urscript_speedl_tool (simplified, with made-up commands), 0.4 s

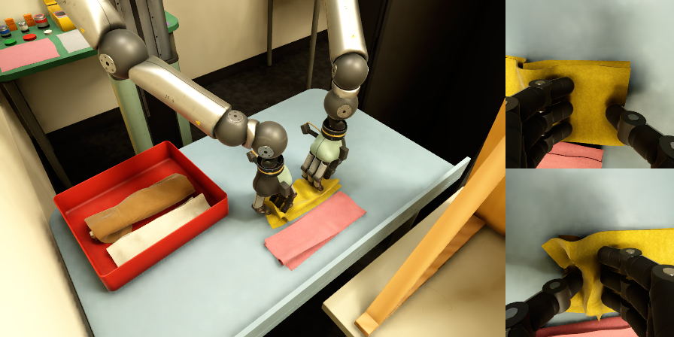R 40 693 559, 6 100 5, 80 -8 60, 15, tips 0 -15 144, 23 16 146, 0 17 147, -23 17 146. L 177 692 657, -8 99 -6, 80 10 60, 29, tips 0 24 144, 23 -23 146, 0 -23 147, -23 -23 146. Base. Camera 714, -1 70 71, 100 2 0

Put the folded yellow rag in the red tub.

right: speedl(in_tool([0.000, -0.001, 0.000, 0.00, 0.00, 0.00]), a=5)
right: rq_move(221)
right: set_thumb([0.000, 0.000, 0.000])
right: set_index([0.000, 0.000, 0.000])
right: set_middle([0.000, 0.000, 0.000])
right: set_ring([0.000, 0.000, 0.000])
left: speedl(in_tool([-0.001, 0.012, -0.001, -0.02, 0.00, 0.00]), a=5)
left: rq_move(166)
left: set_thumb([0.000, 0.015, 0.000])
left: set_index([0.000, -0.010, 0.000])
left: set_middle([0.000, -0.008, 0.000])
left: set_ring([0.000, -0.007, 0.000])
set_base([0.000, 0.000, 0.000])
